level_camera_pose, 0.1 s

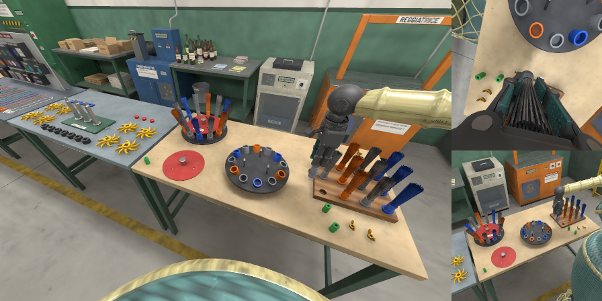R 352 437 444, 6 100 -1, 26 -1 96, 26. Base. Camera 627, 0 67 75, 100 0 0
R588609361506600499526499596026 B500500500

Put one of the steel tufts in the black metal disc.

R576607368509600499526499596000
